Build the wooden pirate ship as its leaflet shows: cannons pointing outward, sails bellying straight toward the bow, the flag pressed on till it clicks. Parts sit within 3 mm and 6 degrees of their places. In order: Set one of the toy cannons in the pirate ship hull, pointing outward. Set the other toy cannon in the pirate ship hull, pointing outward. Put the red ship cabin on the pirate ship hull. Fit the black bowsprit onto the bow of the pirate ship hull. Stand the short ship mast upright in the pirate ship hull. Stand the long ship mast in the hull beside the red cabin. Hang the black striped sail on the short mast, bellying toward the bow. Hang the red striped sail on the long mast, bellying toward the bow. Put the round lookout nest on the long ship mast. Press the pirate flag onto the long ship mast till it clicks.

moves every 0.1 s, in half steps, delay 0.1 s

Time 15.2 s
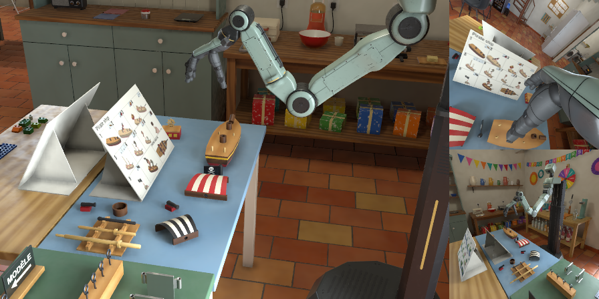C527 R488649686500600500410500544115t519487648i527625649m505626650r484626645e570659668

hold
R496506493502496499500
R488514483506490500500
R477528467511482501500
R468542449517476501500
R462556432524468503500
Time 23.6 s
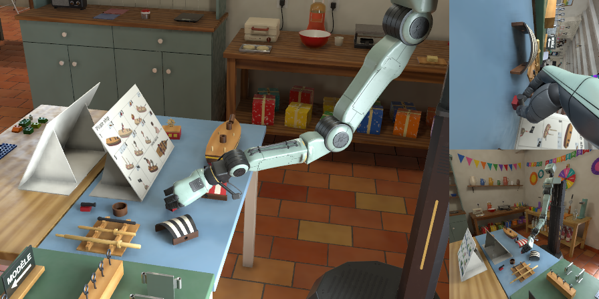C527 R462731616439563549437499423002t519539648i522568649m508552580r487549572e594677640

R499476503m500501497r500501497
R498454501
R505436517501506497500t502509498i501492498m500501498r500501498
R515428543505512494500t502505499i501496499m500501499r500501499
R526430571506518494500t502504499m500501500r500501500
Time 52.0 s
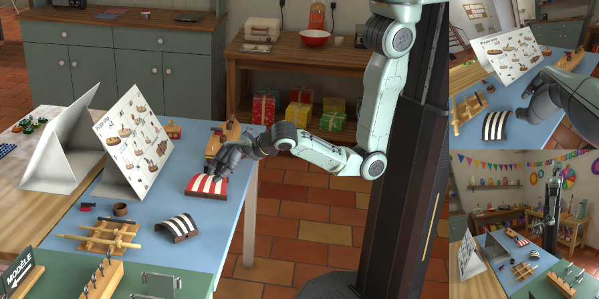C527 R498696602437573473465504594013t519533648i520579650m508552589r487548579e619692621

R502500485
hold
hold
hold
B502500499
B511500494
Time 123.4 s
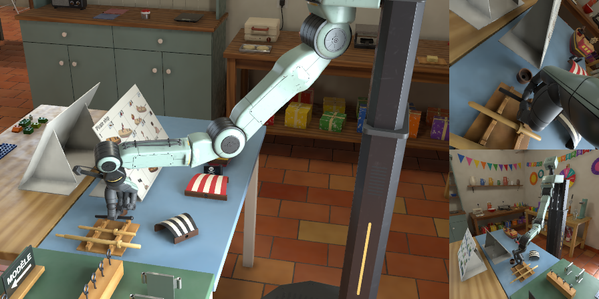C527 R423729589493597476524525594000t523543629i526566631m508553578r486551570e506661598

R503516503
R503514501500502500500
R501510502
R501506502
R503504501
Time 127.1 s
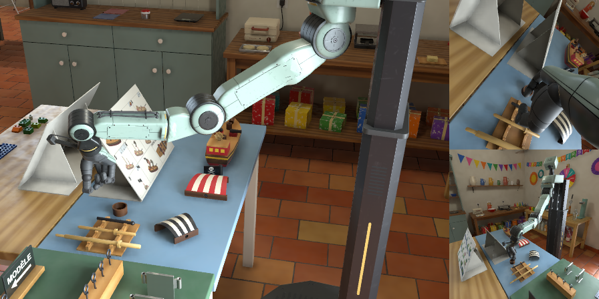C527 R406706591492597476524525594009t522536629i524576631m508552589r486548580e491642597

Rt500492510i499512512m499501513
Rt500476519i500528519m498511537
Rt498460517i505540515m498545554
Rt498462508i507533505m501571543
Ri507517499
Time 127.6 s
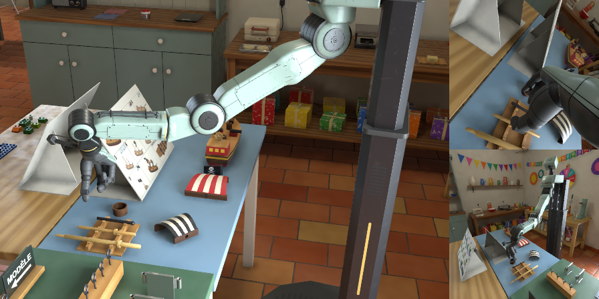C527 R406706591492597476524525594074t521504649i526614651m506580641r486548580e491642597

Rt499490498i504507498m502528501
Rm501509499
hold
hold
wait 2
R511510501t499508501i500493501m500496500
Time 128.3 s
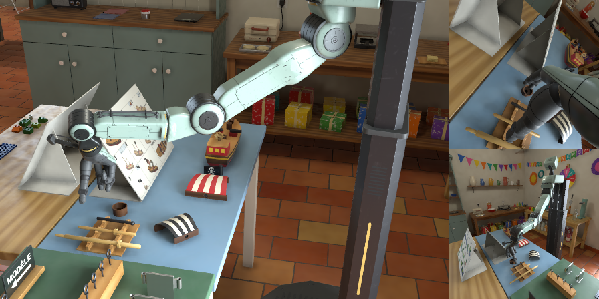C527 R406706591492597476524525594115t520487647i531626649m508626650r486548580e491642597

R523522501500498500500t499512501i500489501m500493500
R539534503500496500500t500513501i500488501m500490500
R550538506499494498500t500511500i500490500m500490500
R552538505499494498500t500510500i500490500m500489500
R547530504499496498500t500511500i500490500m500489500
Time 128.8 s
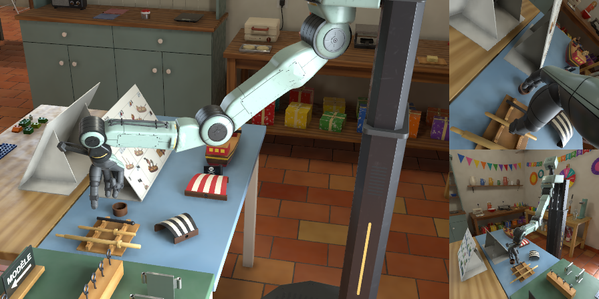C527 R414712592494597475522525594092t520502649i531612650m508615650r486548580e498654598

R535520504499496498500t500511500i500490500m500489500
R520512502t500511500i500489500m500489500
R509506501t500510500i500489500m500489500
Rt500509500i500489500m500489500
Rt500509500i500489500m500490500
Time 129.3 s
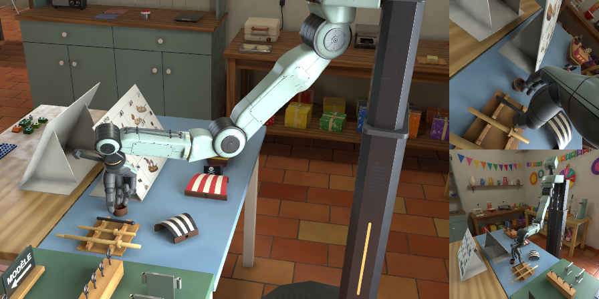C527 R422718593495597475519526595058t519519649i531594650m508597650r486548580e506662600

Rt500509500i500489500m500490500
Rt500509500i500495500m500490500
Rt500508500i500495500m500490500
Rt500503500i500496500m500495500
Rt500499500i500499500m501500500
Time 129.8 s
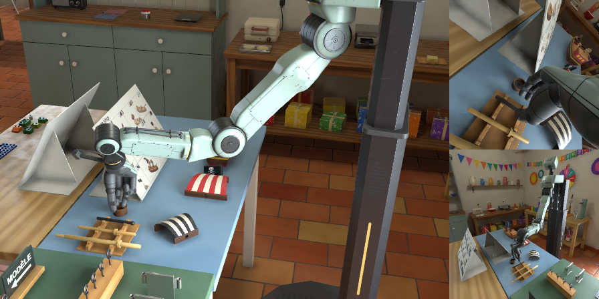C527 R422718593495597475519526595030t519532649i531581650m508581650r486548580e506662600

R500502500t500504499i499497499m500498499r500500499
R501510496t500500499i500499500m499500500r501500500
R502520493t501507498i500496499m499497499r500500499
R500526494501502502500t501512497i499494498m500494498r500500497
R500528494t502518495i499491497m500491497r500500496
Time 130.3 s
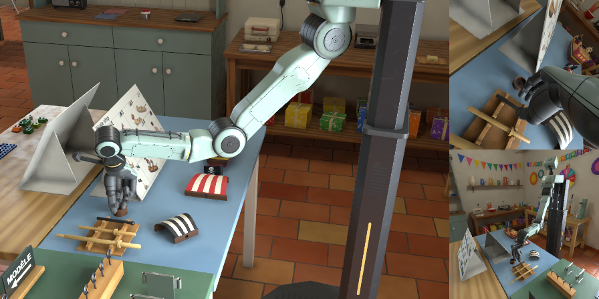C527 R423720592495597475519526595023t520535648i531577650m508578649r487549579e506662599

R500526494
R500522494t499489503i501506502m500505502r500500503
R499520496t498484505
R499518496
R499512496m500502501
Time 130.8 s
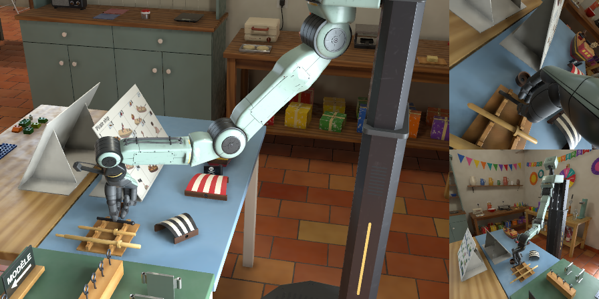C527 R422727591494597475520525595017t520540647i531575649m508576649r487548578e506662599

R499508496
R501506497
R502504499
R500502500
hold
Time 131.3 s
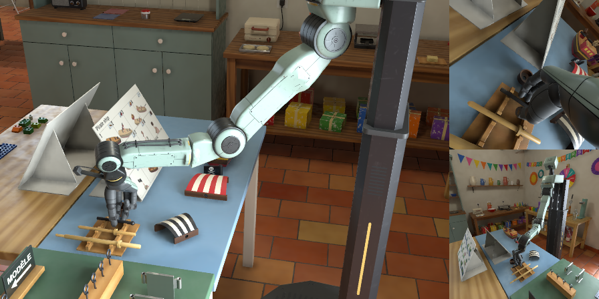C527 R422729590494597475520526595023t519535649i531577650m508578650r487549579e506662598

hold
hold
Rt501511500i497494500m497493501
hold
Rt501509500i497493500m498492500
Rt500504500i499493500m500495499
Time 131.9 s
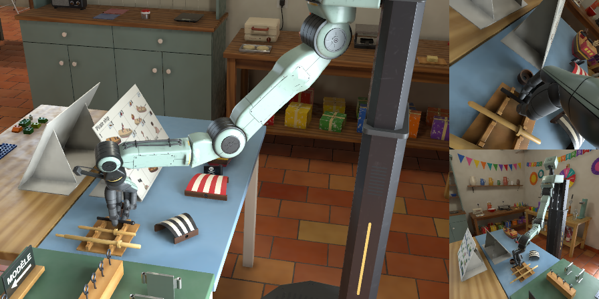C527 R422729590494597475520526595009t520544649i528572650m505572651r487549579e506662598

Rt500503500i499493500m500495499
Rt499506499i500493499m500493498
Rt499510497i500492498m501492497
Rt500513496i500492498m501492497
Rt500516494i499492497m501493496
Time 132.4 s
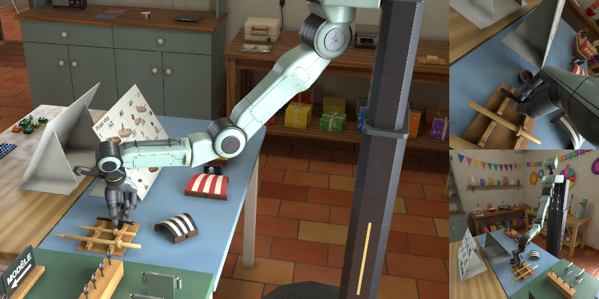C527 R422729590494597475520526595005t520543650i528567651m505567650r487549579e506662598

Rt500518494i499494497m500494496
hold
hold
R500492500
R500482500
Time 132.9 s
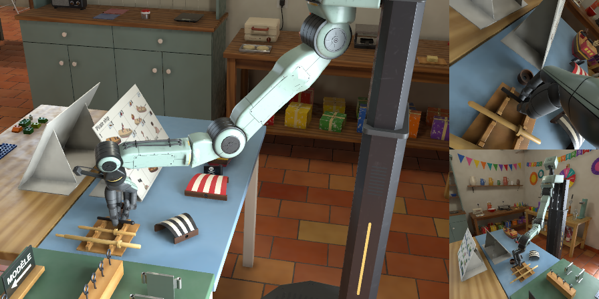C527 R422729590494597475520526595004t520545649i527568650m505567649r487549579e506662598

R500466500
R500454500497498499500
R497450503489488499500
R495456506481474500500
R496468508476464503500
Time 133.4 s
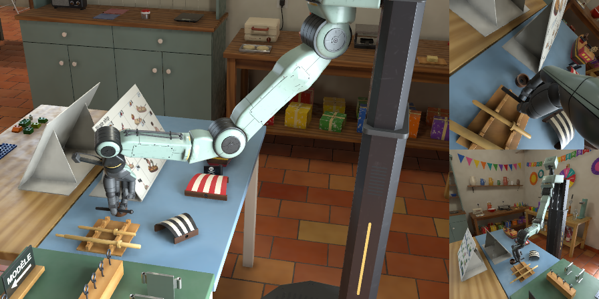C527 R422718590496595470514531594004t520545649i527569650m505567649r487549579e506663599

R496478508473458506500
R499482509473454508500
R499478509474452512500
R501476510478452517500
R504472513481452520500
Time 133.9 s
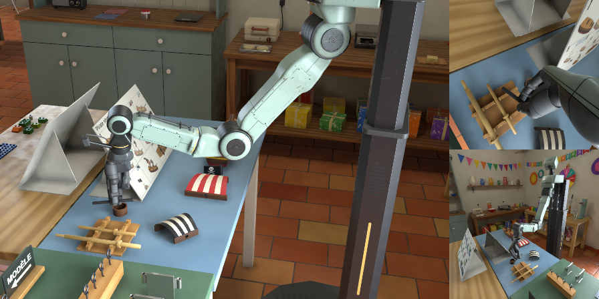C527 R422711591507585448472551581004t520545649i527569650m505567649r487549579e512669608

R509466514482452524500
R509464516485452526500
R514462517490452528500
R516460518491452532500
R518458524494454535500
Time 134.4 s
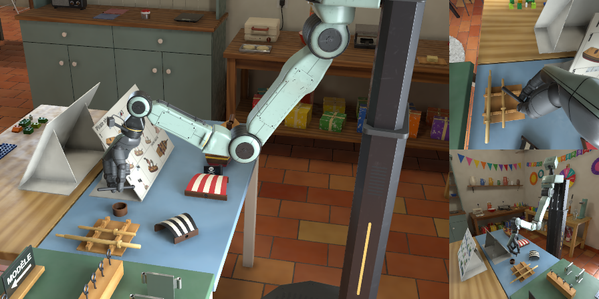C527 R424701595513581443428547551004t520545649i527569650m505567649r487549579e520676617

R518456530497456537500
R519458536500458535500
R520462544504458539500
R516464554508460539500
R516466564510462541500
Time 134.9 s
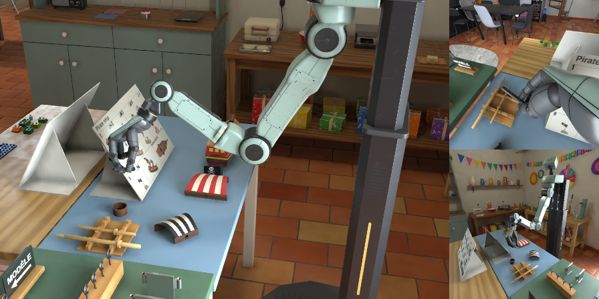C527 R429690605506585448402515514004t520545649i527569650m505567649r487549579e530681624

R515470581513466542500
R512476595515470541500
R510484608519474540500
R509490617520478538500
R507498619518484532500
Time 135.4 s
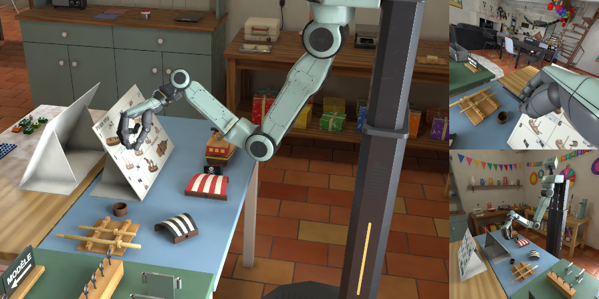C527 R432683631484590460404476484004t520545649i527569650m505567649r487549579e537683634

R507504619517490528500
R510506620518494524500
R514508619517498522500
R518512618514500519500
R521516617514502517500
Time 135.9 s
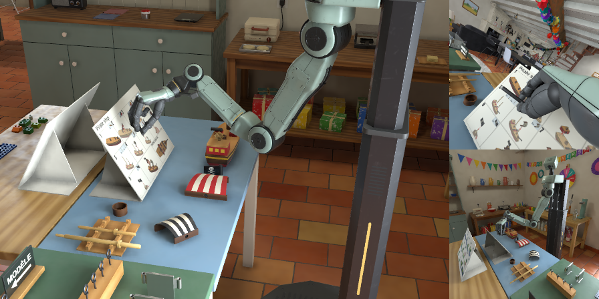C527 R433684665464589473415456471004t520545649i527569650m505567649r487549579e540682645

R523516616513504515500
R527518615512504513500
R533518613512506511500
R539518612512508511500
R544520610511508509500
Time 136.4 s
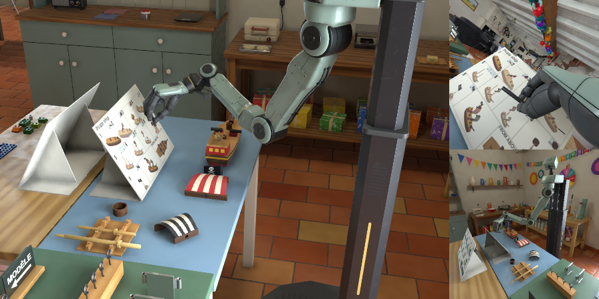C527 R440689698451586484420448469004t520545649i527569650m505567649r487549579e543679656

R548522609511510507500
R553520605509510508500
R558520601509510510500
R562518600511512509500
R567520596511512507500
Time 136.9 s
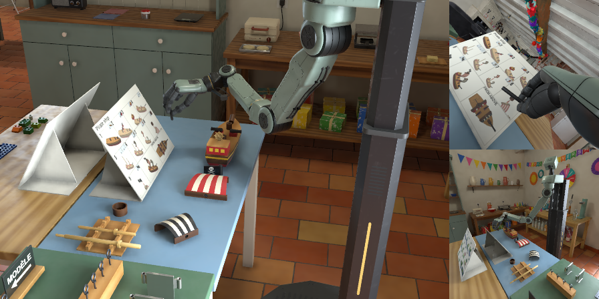C527 R454694728442581496423444471004t520545649i527569650m505567649r487549579e549676667

R573518595511514507500
R576518592511514509500
R581516586513514509500
R585516580513516507500
R589516577513516507500
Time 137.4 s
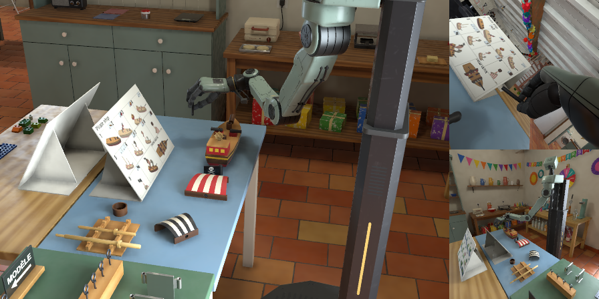C527 R475699754436575512424440475004t520545649i527569650m505567649r487549579e558672677

R592516574513516507500
R596516569512518505500
R597518562512518505500
R592516553514516504500
R584514543511516503500
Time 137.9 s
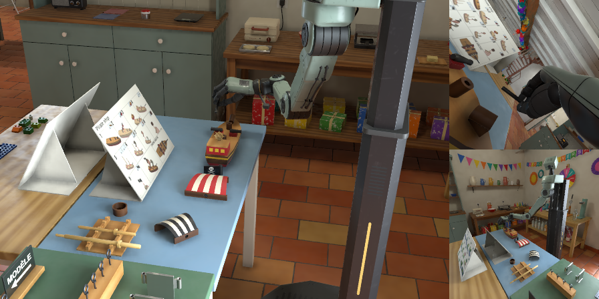C527 R501703774434569531425437480004t520545649i527569650m505567649r487549579e569669683

R572514530509514503500
R558514518509510501500
R540512507506508500500
R522508497
R509504495500504500500
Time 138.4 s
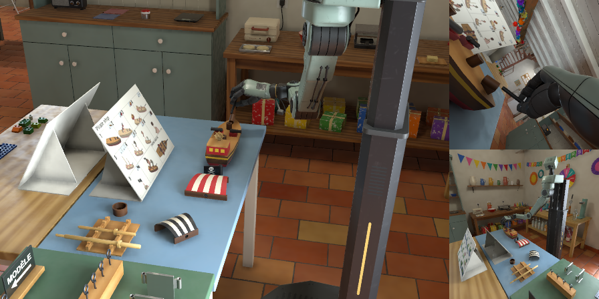C527 R517707781436564543425437482004t520545649i527569650m505567649r487549579e576670683

R501502497500502500500
hold
hold
R500500500
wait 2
R500500500501496497500
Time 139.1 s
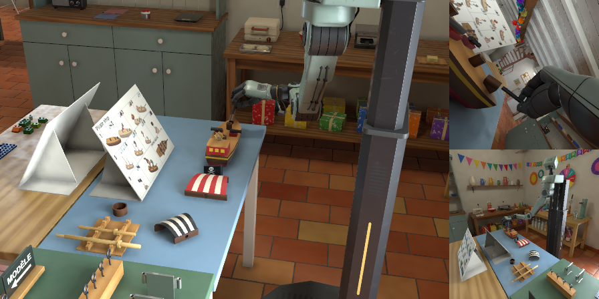C527 R518707780437564543424437483004t520545649i527569650m505567649r487549579e577671681

R498500501503492497500
R498500501503492495500
R497500499503492495500
hold
R499502496
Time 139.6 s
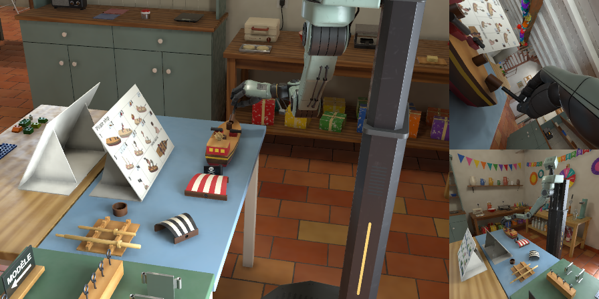C527 R518707780436565541424440477004t520545649i527569650m505567649r487549579e577668684

hold
R500500500
hold
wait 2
R498502494
R496504489499498498500
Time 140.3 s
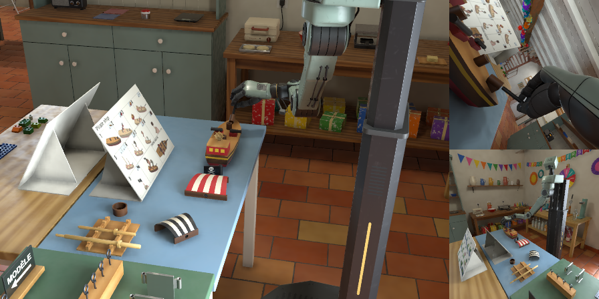C527 R518708780436565541424440477004t520545649i527569650m505567649r487549579e577668684

R496506489
R498502492
hold
hold
R502500499
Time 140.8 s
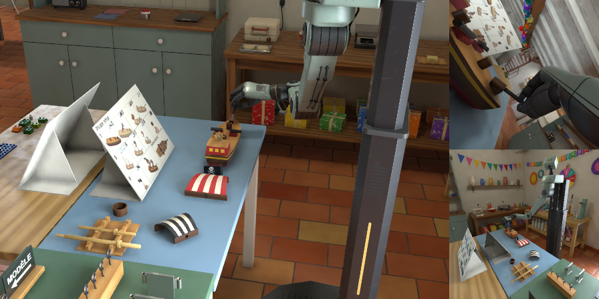C527 R517708778436566540423440476004t520545649i527569650m505567649r487549579e576670683

hold
R500500500
hold
hold
R499502496
R497504490
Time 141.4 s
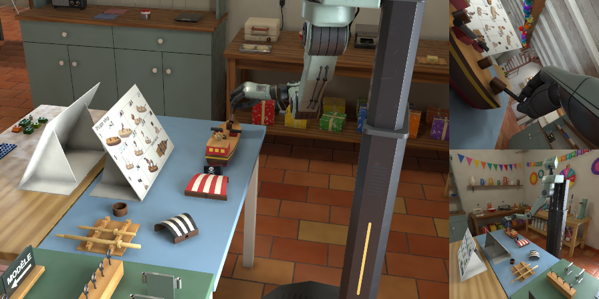C527 R517709778436566540423440476004t520545649i527569650m505567649r487549579e576669683

R496504489
R499504490
R499506490
R499506490501498502500
R497504490
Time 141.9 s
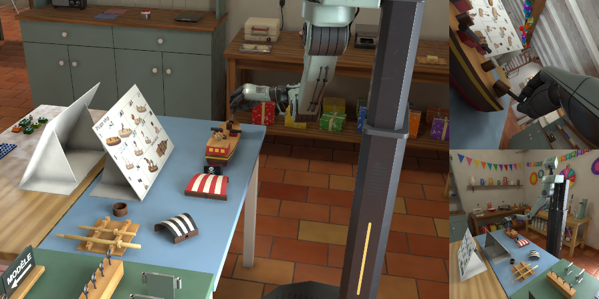C527 R517710775436566540423440476004t520545649i527569650m505567649r487549579e576672680

R497504490
R497504490
R499504490
hold
R499502498
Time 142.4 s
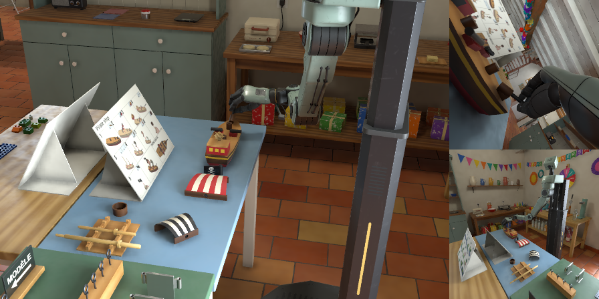C527 R516711772435565540424440475004t520545649i527569650m505567649r487549579e576673678

hold
hold
Rt498501500i500498500m500500501
R500498500t499500500i500499500m500500501
R505494496t500501500i500500499m500500499
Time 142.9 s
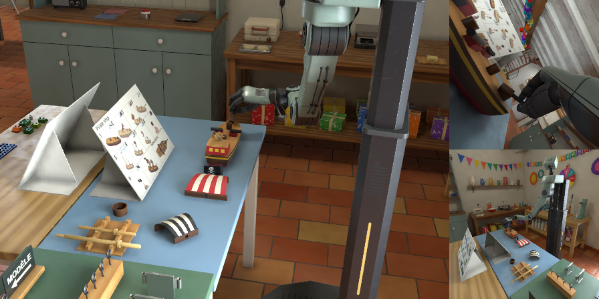C527 R516711772435565539424440475005t520545649i527569651m505568650r487549579e576673678

R512490492t500501500i500500499m500500499
R523478487t500500499i500501499m500501499
R525466478498500501500t500500499i500501500m500501500
R491464463493494498500t500496499i501503500m501504500
R449466449490488495500t500493500i502506500m502508500
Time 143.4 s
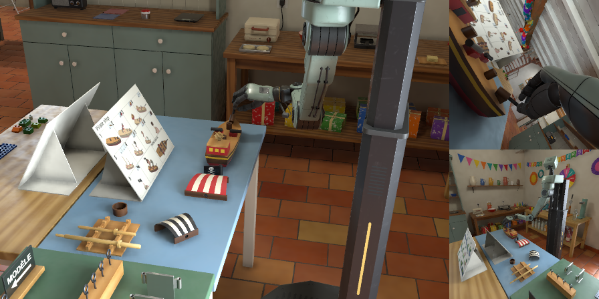C527 R520706769436566539424440476007t520544649i527571650m505569649r487549579e578676673

R417472440487484493500t500492500i503507500m502509500
R402478434485482492500i502504500m502505500
R401478430485482492500
R402478428485484492500i501500500
R405478423485484492500
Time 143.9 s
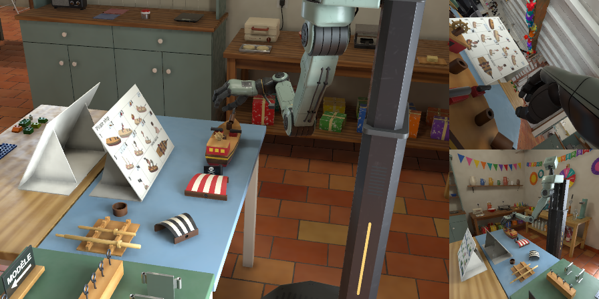C527 R499699752436574522423442472023t520535649i530577650m508578649r487549579e569679668

R410478417485484492500
R413478414487486491500
R416478411487488491500
R422476405487488491500
R426476402489488491500
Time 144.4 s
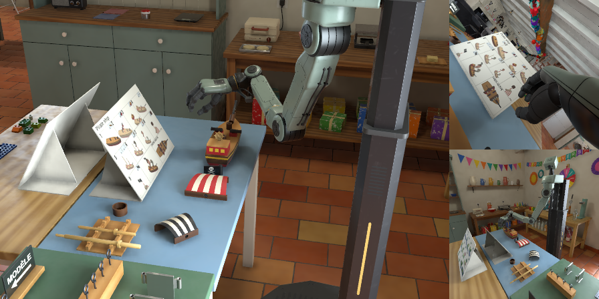C527 R474694728442582503422446470024t520535649i531577650m508578649r487549579e560681661

R430476400489490491500
R435476399489490491500
R442474394489490491500
R446472391489490491500
R451474388489492491500
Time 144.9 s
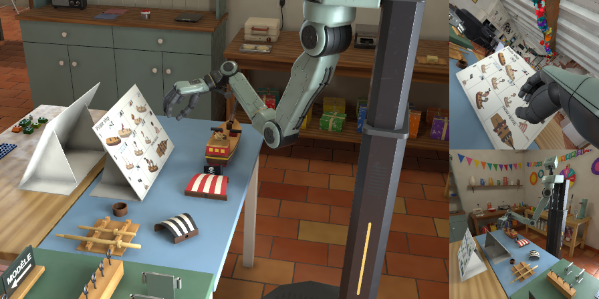C527 R456687699451587490419451467024t520535649i531577650m508578649r487549579e552683653

R455476386486494490500
R460478385486496488500
R464480383485496486500
R468482382483498484500
R470484382481502481500
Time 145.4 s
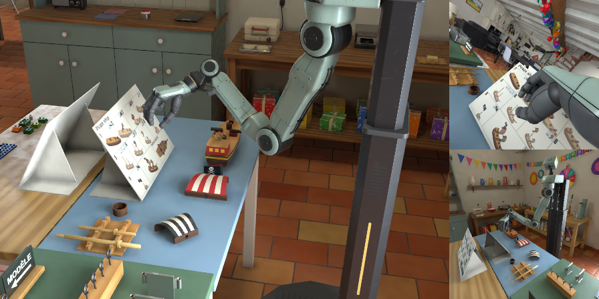C527 R445681666463590477415458468024t520535649i531577650m508578649r487549579e546684644

R472488381480504477500
R474492380480506475500
R474498380479512471500
R474504380479518465500
R471510385477524461500
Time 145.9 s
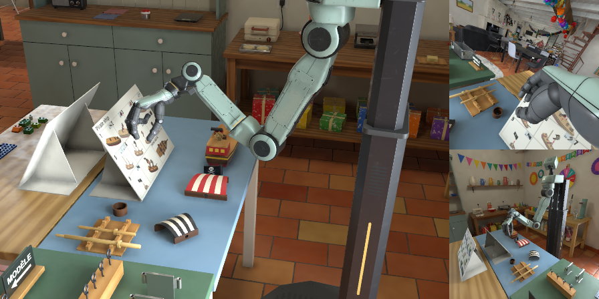C527 R438679632484591462405475480024t520535649i531577650m508578649r487549579e540684635

R470518394478528456500
R469526407482534455500
R468528422485538457500
R467532435490540459500
R466536445494542460500
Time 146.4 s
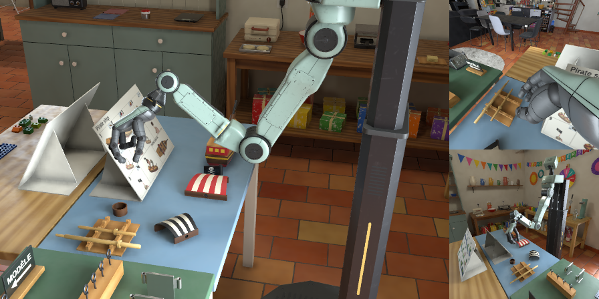C527 R431684604507584447402515510024t520535649i531577650m508578649r487549579e529680625

R467538456496544461500
R470540463501544462500
R472542469506546465500
R475540472509548468500
R478538475511550469500
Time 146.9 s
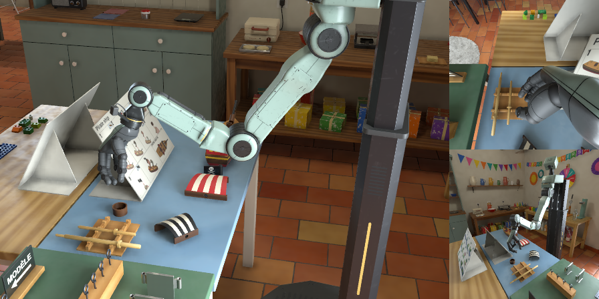C527 R423695591514579440427549547024t520535649i531577650m508578649r487549579e517674617

R480536477515550472500
R484534476518550476500
R489532476523550478500
R494528479526550482500
R496526480527550485500
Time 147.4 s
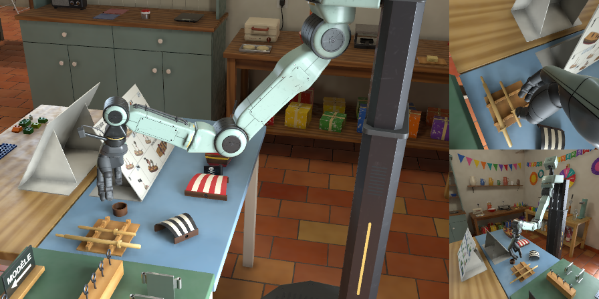C527 R418705585508584447472553580024t520535649i531577650m508578649r487549579e507665606

R499524482529546491500
R501522483528540496500
R504524486524532497500
R505524488518524499500
R503524491513516500500
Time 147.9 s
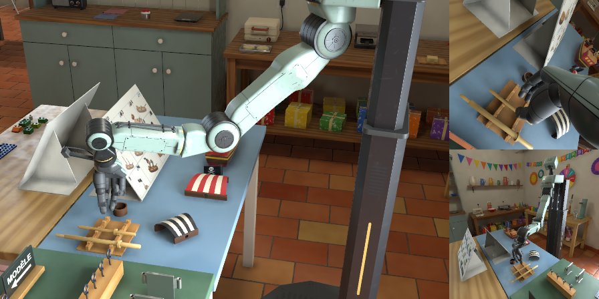C527 R417713581497595468512532594024t520535649i531577650m508578649r487549579e501656595

R503522495506508500500
R501514497
hold
R500500500
hold
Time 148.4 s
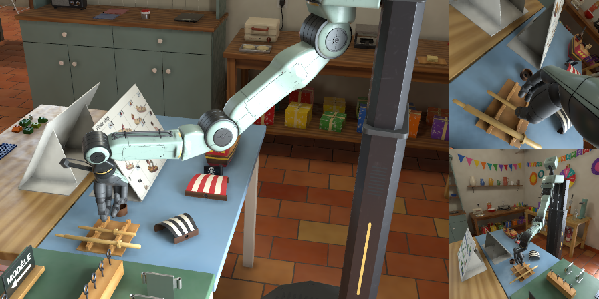C527 R418718580495597474519526595024t520535649i531577650m508578649r487549579e500653592

hold
R499510498
R500522494501500502500
R500526492
R500528492
R500524494
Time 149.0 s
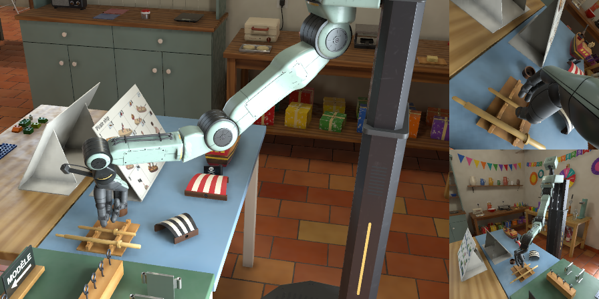C527 R417722578494597475519526595024t520535649i531577650m508578649r487549579e500653592

R501522496
R501520496
R498516494
R499512496
R499510496
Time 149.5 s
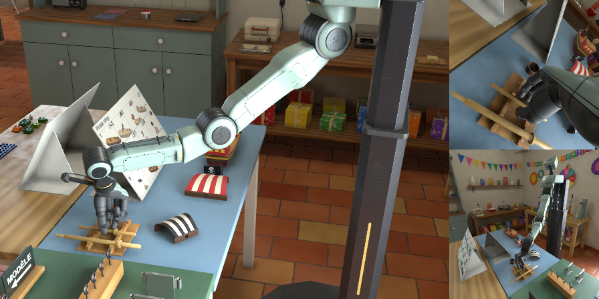C527 R417728577494597475519526595024t520535649i531577650m508578649r487549579e499651591

R499508498
hold
hold
hold
R500502500
R500504500
